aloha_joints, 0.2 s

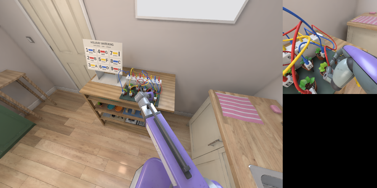R joints -47 86 57 -44 -60 129, 586 415 1014, 47 49 -73, 63 -77 -12, 0, tips 20 38 103, 20 55 102, 6 33 79, -8 29 72, -16 31 63. Torso joints 701. Base. Head 25 48. Camera 25 206 1679, 61 29 -74, 43 -90 0
[-0.825, 1.503, 0.057, -0.764, -1.042, 2.245, 0.00, 0.020, 0.038, 0.103, 0.020, 0.055, 0.102, 0.006, 0.033, 0.079, -0.008, 0.029, 0.072, -0.016, 0.031, 0.063, 0.701, 0.000, 0.000, 0.000, 0.443, 0.837]

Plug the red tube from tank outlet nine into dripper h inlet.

[-0.827, 1.486, 0.059, -0.770, -1.033, 2.259, 0.00, 0.018, 0.040, 0.103, 0.020, 0.054, 0.103, 0.006, 0.033, 0.077, -0.008, 0.029, 0.069, -0.016, 0.030, 0.062, 0.700, 0.000, 0.000, 0.000, 0.442, 0.837]
